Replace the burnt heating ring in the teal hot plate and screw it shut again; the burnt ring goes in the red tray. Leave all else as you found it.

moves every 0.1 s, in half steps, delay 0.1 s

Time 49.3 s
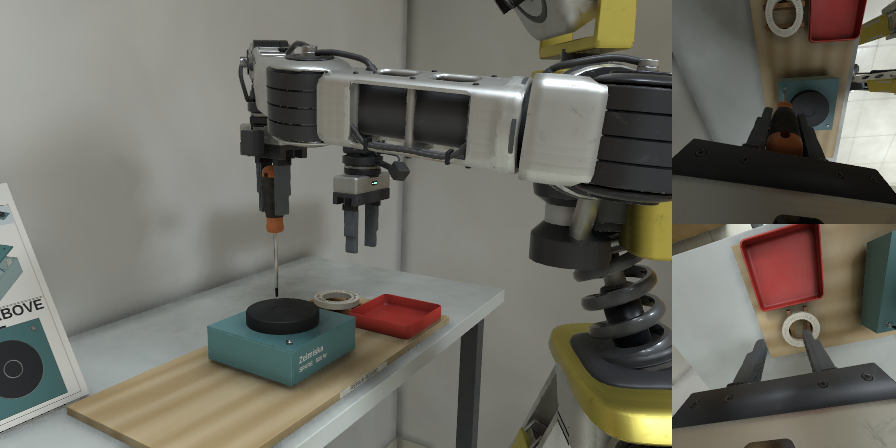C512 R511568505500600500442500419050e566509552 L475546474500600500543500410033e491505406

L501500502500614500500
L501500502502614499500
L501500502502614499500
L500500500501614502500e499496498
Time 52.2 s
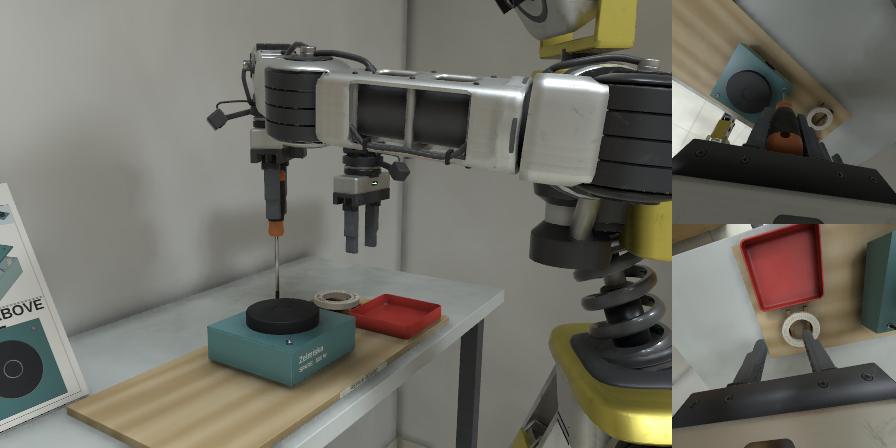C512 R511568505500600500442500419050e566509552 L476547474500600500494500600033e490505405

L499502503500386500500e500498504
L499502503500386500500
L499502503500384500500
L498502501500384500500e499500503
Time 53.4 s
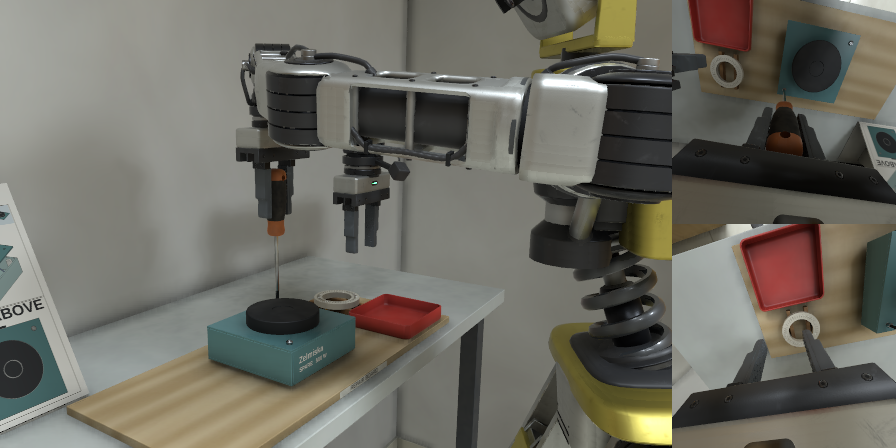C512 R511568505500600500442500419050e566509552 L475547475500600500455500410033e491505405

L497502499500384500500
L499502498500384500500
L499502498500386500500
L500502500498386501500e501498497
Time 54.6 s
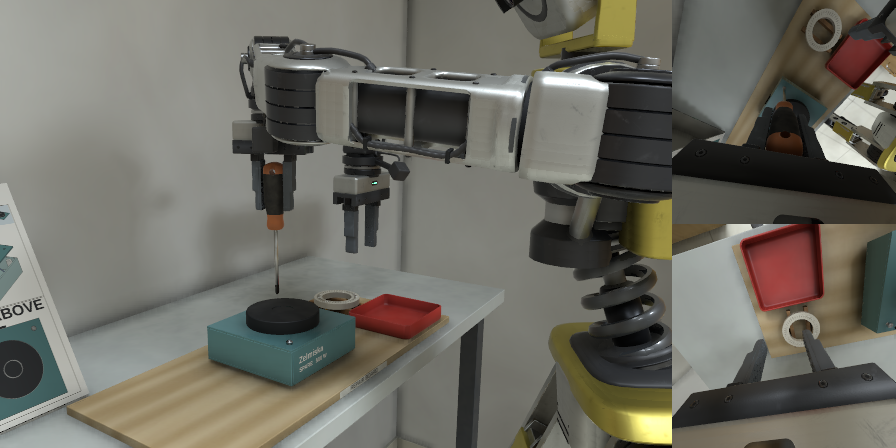C512 R511568505500600500442500419050e566508552 L476544473500600500593500463033e490503404

L503478486500592500500e496482486
L504482481500600500500e491494479
L504490476500602500500e488498474
L504494473500602500500e487500473
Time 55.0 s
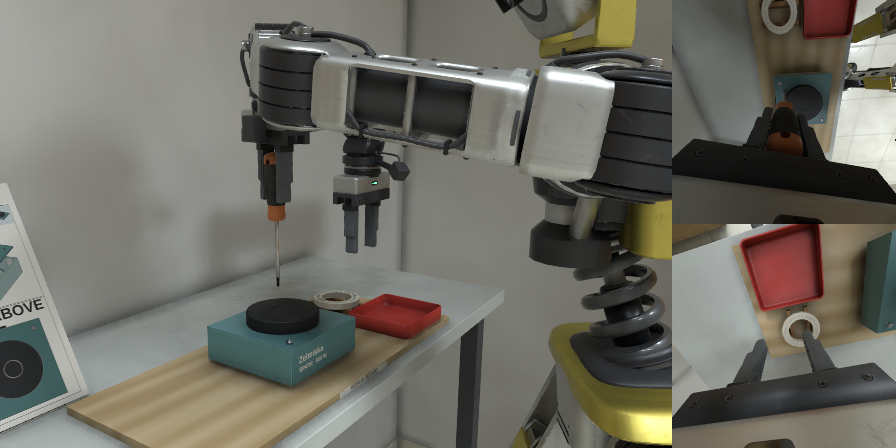C512 R511568505500600500442500419050e566508552 L476540469500600500544500410033e488501400

L505496471500602500500e486502471
L505498471500604500500e488490467
L505498471499604498500e491486468
L505498471499602498500e491494468
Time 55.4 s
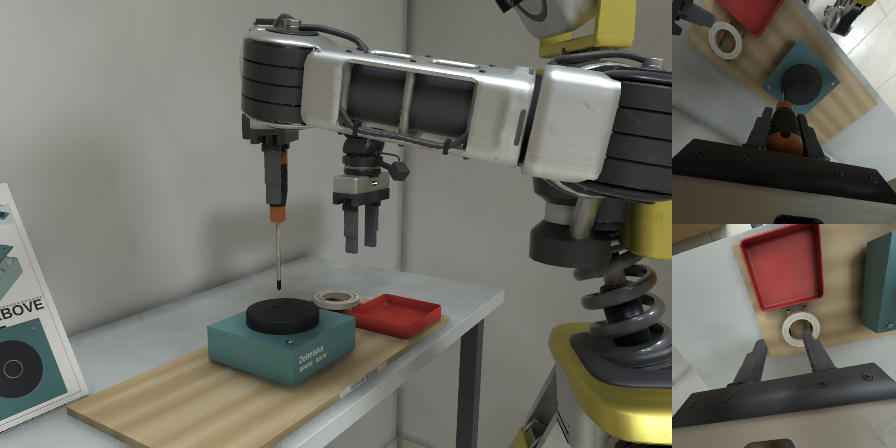C512 R511568505500600500442500419050e566509552 L477540463500600500468500405033e486499393

L505498471500602500500
L505498471500602500500
L505496471500602500500
L506498472500602500500e494488473
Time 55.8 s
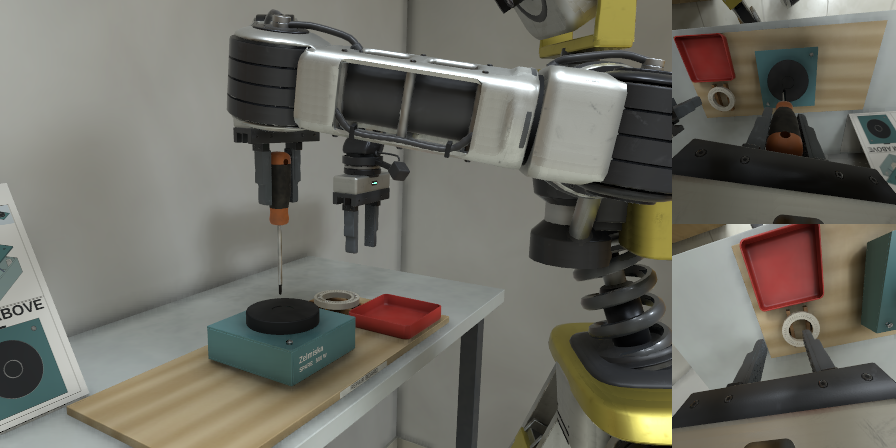C512 R511568505500600500442500419050e566509552 L478539456500600500410500455033e483501386

L506498472500604500500e496484467
L505498471500604500500e495496470
L505500471499602498500e494506473
L505502471499602498500e495502474
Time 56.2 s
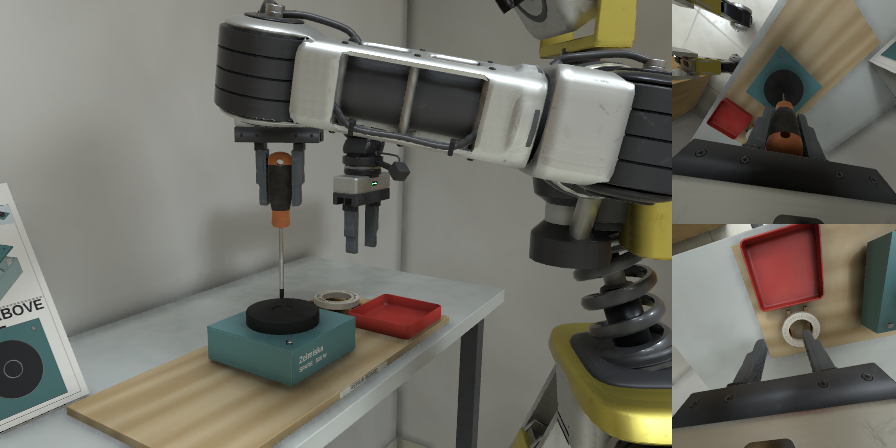C512 R511568505500600500442500419050e566509552 L480539450500600500405500532033e482499380

L505502471500602500500e498486468
L505500471500602500500e498492468
L505500471500604500500e497506469
L503502472500604500500e496512472
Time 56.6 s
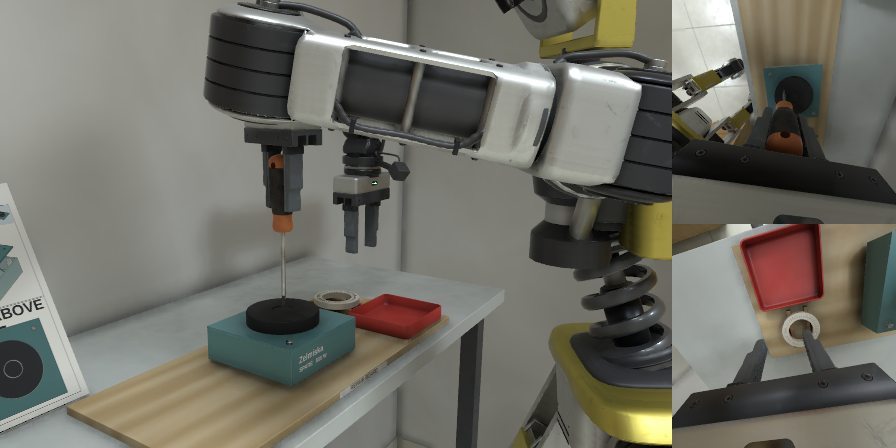C512 R511568505500600500442500419050e566509552 L481539443500600500456500590033e482499373

L503500472502602499500e499498472
L506502472500602500500e501490468
L506504472500602500500e501500471
L504508473500602500500e498514475
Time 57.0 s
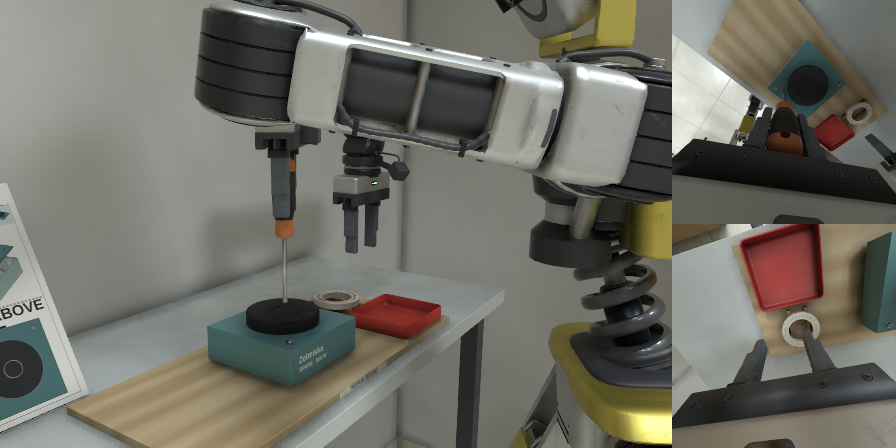C512 R511568505500600500442500419050e566509552 L482540437500600500532500595033e481498366

L504512476500598500500e498520478
L503512482500580500500e498518482
L501508487500558500500e499512484
L503504493499530498500e500502493
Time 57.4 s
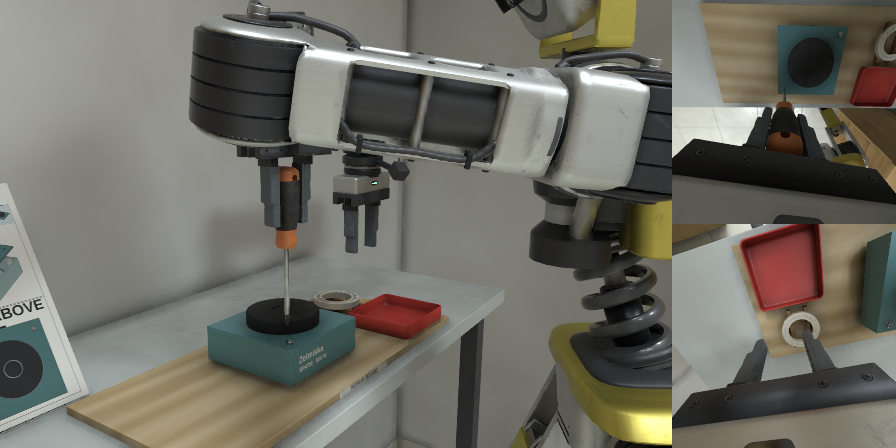C512 R511568505500600500442500419050e566509552 L482542433500600500580500560033e481502362

hold
L500500500500502500500
hold
hold
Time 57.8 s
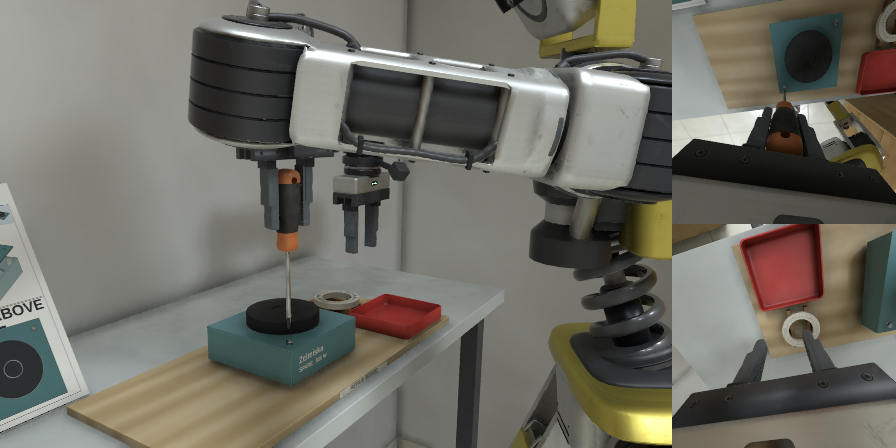C512 R511568505500600500442500419050e566509552 L483543433500600500583500556033e481502362

L501508502500498500500
L501518502500496500500
L500518500
L500514500
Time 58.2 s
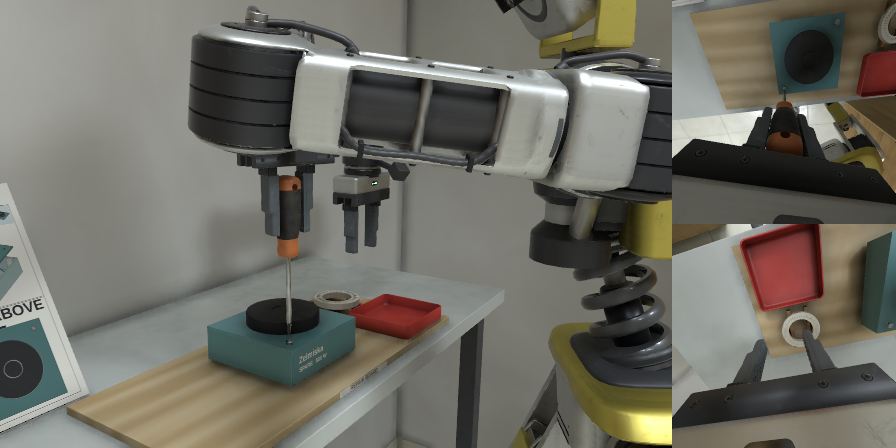C512 R511568505500600500442500419050e566509552 L483546433500600500582500557033e481504362

L500516500
L500516500500492500500
L500510500500452500500
L502510499500408500500
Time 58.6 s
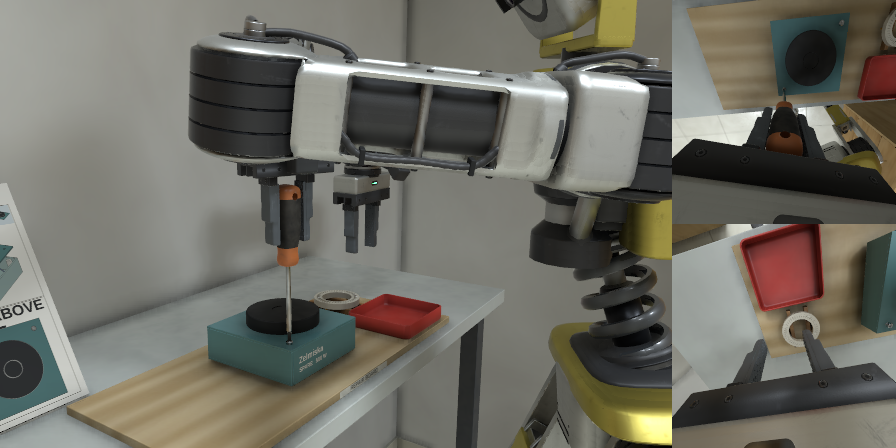C512 R511568505500600500442500419050e566509552 L483548433500600500572500569033e481505362

L501508502500388500500
L501508502500386500500e501490502
L501506502499386498500e502486499
L501506502500384500500
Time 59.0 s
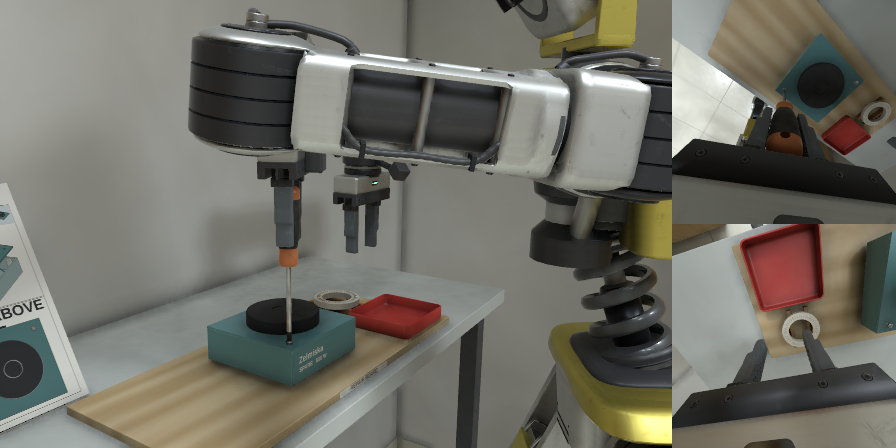C512 R511568505500600500442500419050e566508552 L483548433500600500496500600033e481502362

L501506502500384500500
L499506503499386498500
L498506501499386498500e501492502
L498506501500384500500
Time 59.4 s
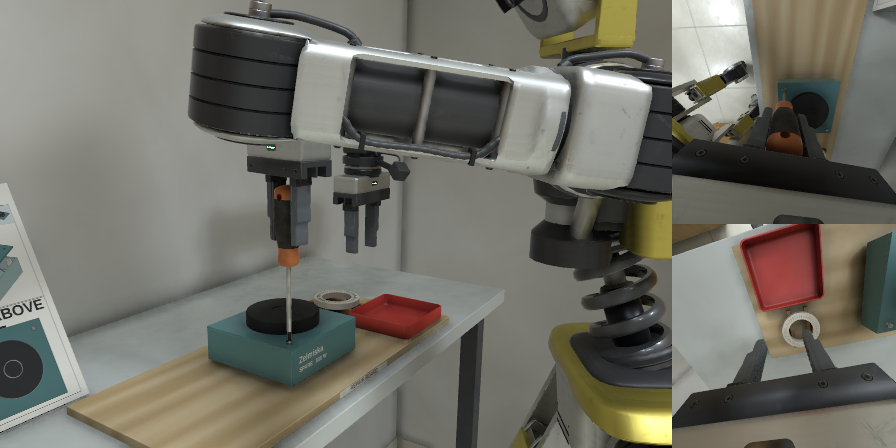C512 R511568505500600500442500419050e566509552 L483548434500600500421500561033e481501362

L498506501500384500500e503484501
L498506501500386500500
L498506501500386500500
L498506501500384500500
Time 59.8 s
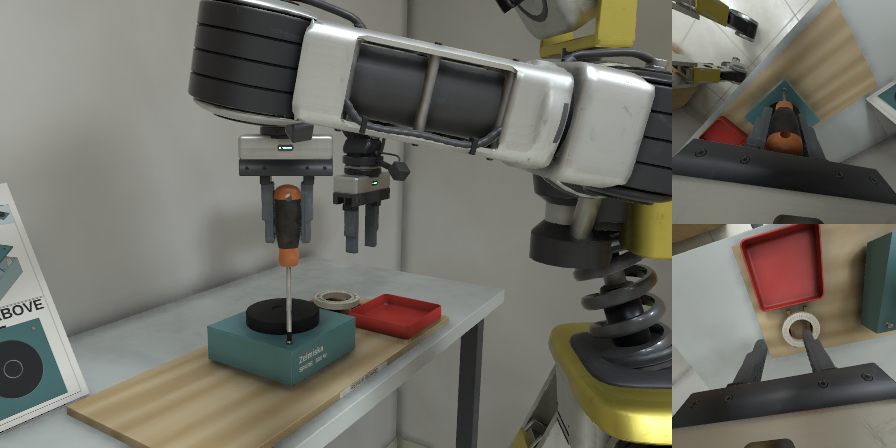C512 R511568505500600500442500419050e566509552 L483548434500600500402500479033e482498362

L497506499500384500500e503486498
L497506499500384500500
L497506499500384500500
L497506499500386500500
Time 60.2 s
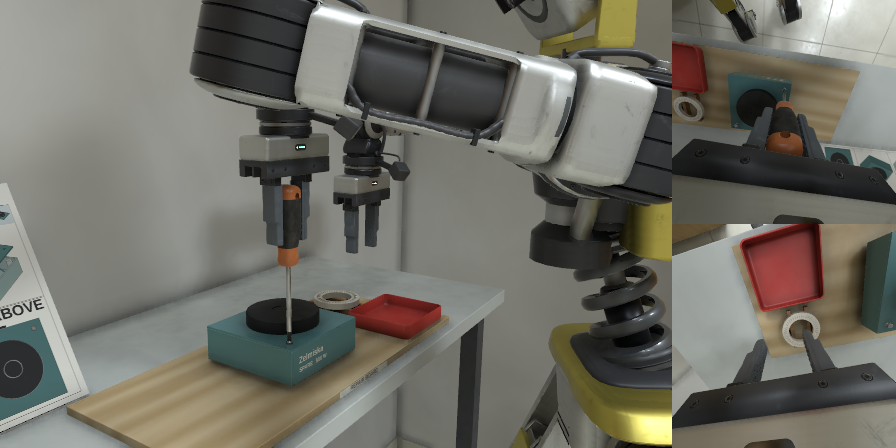C512 R511568505500600500442500419050e566509552 L482548434500600500453500412033e482495362

L499506498500386500500e504482500
L499504498500384500500
L499504498500384500500
L499504498500392500500
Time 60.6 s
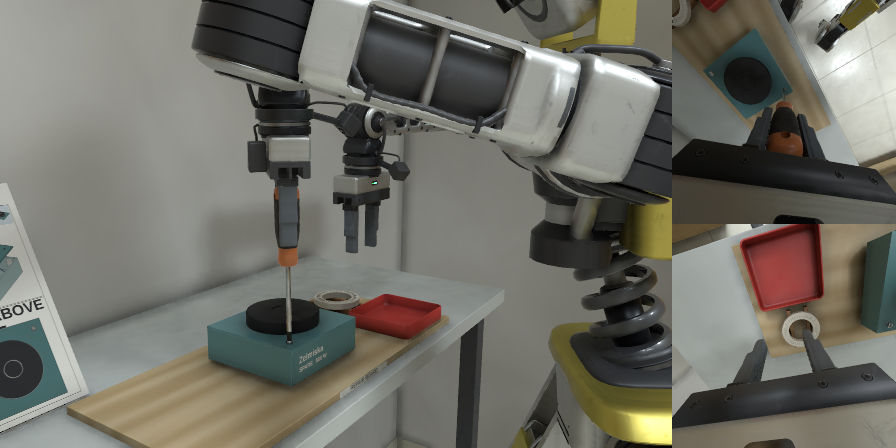C512 R511568505500600500442500419050e566509552 L482548433500600500537500407033e483491361

L499496498500432500500
L500490500500484500500e504486500
L500490500500544500500e501496502
L499496503500592500500e497510502
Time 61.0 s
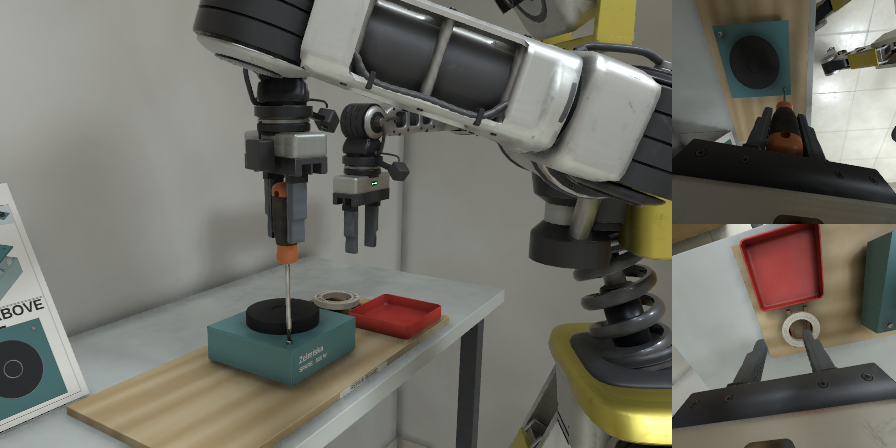C512 R511568505500600500442500419050e566509552 L482546433500600500550500413033e484489361

L499500503500610500500
L501498502500612500500
L501500502500614500500
L501500502500614500500e496516500
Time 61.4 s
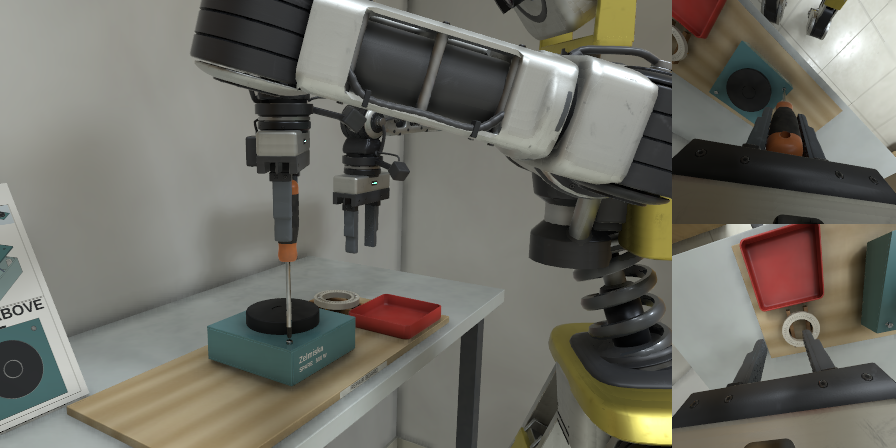C512 R511568505500600500442500419050e566509552 L482546434500600500468500405033e483494362

L501500502500614500500
L501500502502614499500e497512499
L502500499502614499500
L502498499500614500500
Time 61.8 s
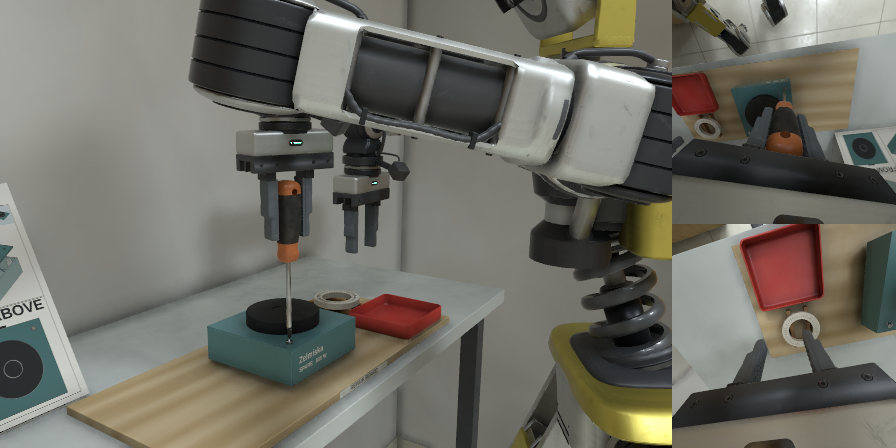C512 R511568505500600500442500419050e566509552 L482546434500600500407500463033e482497362

L503500501500614500500
L502500499500614500500e498510501
L502500499501614502500
L502500499501614502500
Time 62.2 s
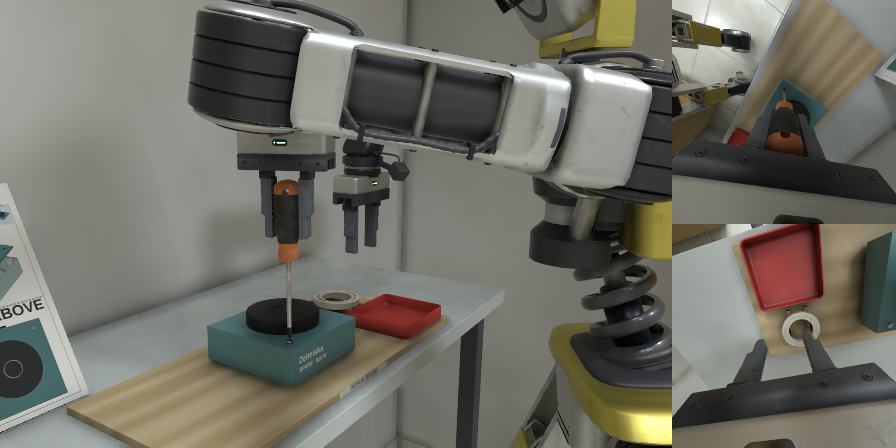C512 R511568505500600500442500419050e566509552 L483546434500600500412500548033e481500362

L501500497500614500500e499508498
L501500497500614500500
L500500500500614500500
L500500500500614500500
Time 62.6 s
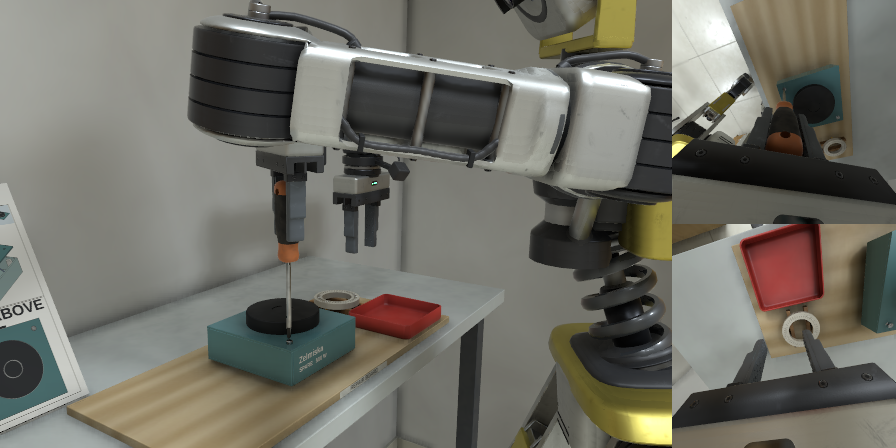C512 R511568505500600500442500419050e566509552 L483546433500600500480500598033e481503362

L499498498500614500500e499508498
L499500498502614499500
L499500498502614499500
L499502498500606500500e499506503
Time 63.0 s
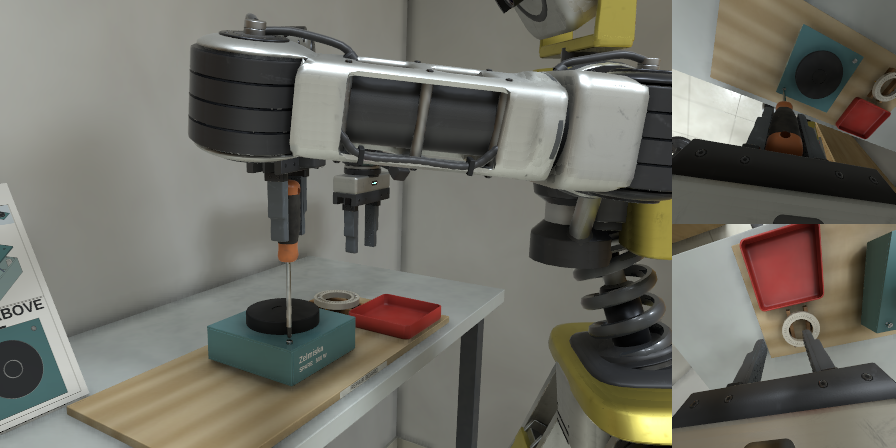C512 R511568505500600500442500419050e566509552 L483546433500600500562500579033e481505362

L500508500500564500500
L500512500500522500500
L500510500
hold
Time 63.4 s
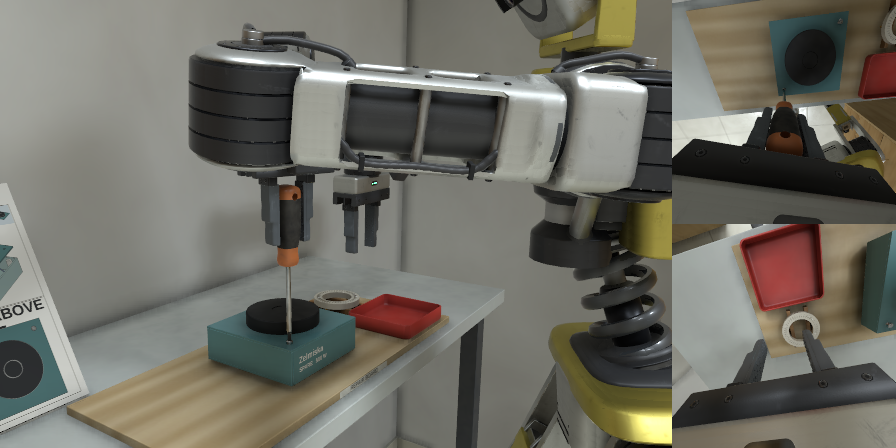C512 R511568505500600500442500419050e566508552 L483548433500600500582500558033e481506362

hold
R500500500 L500504500500452500500
L500504500500404500500
L500504500500386500500e501490494
L501504502500384500500
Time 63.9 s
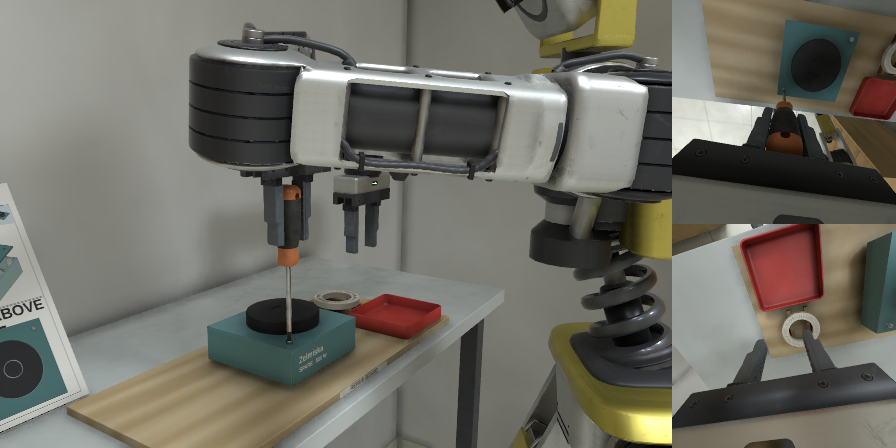C512 R511568505500600500442500419050e566509552 L483548433500600500548500588033e481505362

L501504502498384501500
L501504502497384499500
L498504501499382498500e501490502
L500504500500384500500
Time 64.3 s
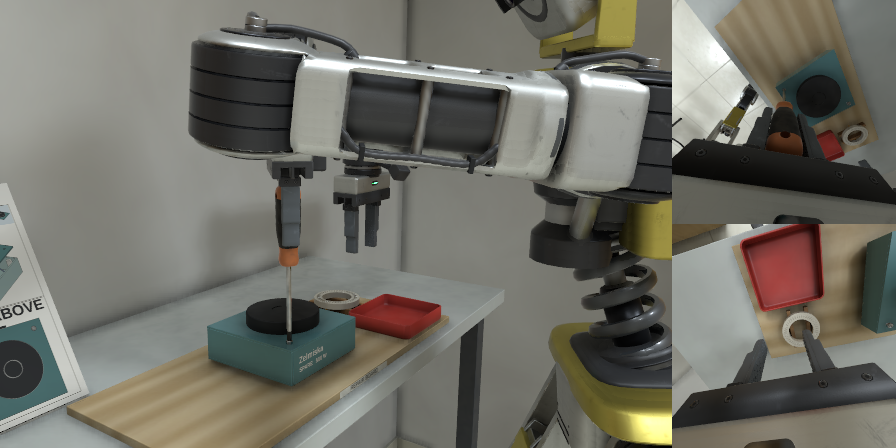C512 R511568505500600500442500419050e566509552 L483548433500600500464500593033e481503362

L501504502500384500500
L499504503500384500500e502488499
L498506501499384498500
L498506501499384498500
